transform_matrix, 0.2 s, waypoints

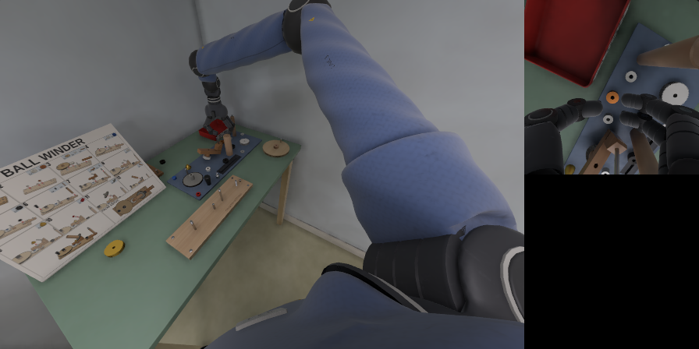R 968 -214 59, 0 0 -100, -55 -84 0, 26, tips 0 -25 158, 15 23 160, -15 23 160. Base. Camera 130 -41 576, 63 -32 -70, -45 -89 0
matrix: 0.835 -0.550 -0.001 0.968 -0.550 -0.835 0.005 -0.214 -0.003 -0.004 -1.000 0.059; gripper: 0.026; thumb: 0.000 -0.025 0.158; index: 0.015 0.023 0.160; middle: -0.015 0.023 0.160
base: 0.000 0.000 0.000

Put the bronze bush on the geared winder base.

matrix: 0.835 -0.550 0.000 0.969 -0.550 -0.835 0.005 -0.214 -0.003 -0.004 -1.000 0.036
